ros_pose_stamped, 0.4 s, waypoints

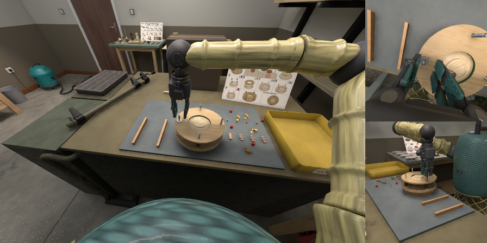R 557 79 171, 1 1 -100, 0 -100 -1, 33. Camera 132 11 517, 72 10 -69, 13 -99 0
pose: {position: {x: 0.5572, y: 0.0786, z: 0.1711}, orientation: {x: -1.000, y: 0.002, z: -0.003, w: 0.004}}
gripper: {position: 0.0334}

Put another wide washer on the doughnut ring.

pose: {position: {x: 0.5623, y: -0.0160, z: 0.2159}, orientation: {x: -1.000, y: 0.002, z: -0.002, w: 0.004}}
gripper: {position: 0.0373}
